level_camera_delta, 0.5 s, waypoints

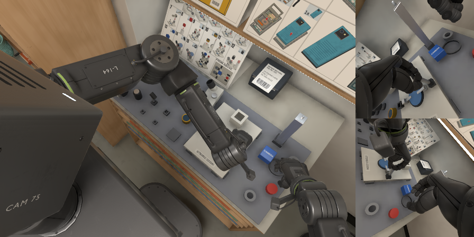R 257 714 141, 0 100 0, 4 0 100, 23, tips 12 22 104, 18 58 105, 3 58 105, -10 58 102, -23 60 92. L 161 774 242, -6 100 1, -65 -3 -76, 12, tips 13 -25 104, 20 -49 106, 6 -51 105, -9 -36 47, -18 -36 43. Base. Camera 883, -4 91 42, 100 5 0

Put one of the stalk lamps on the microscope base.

R500500500500500500501t500500500m500500500r500500500l500500500 L499510500500500500488t502486496i499507498m499506497r500501500l500500500 B500500500
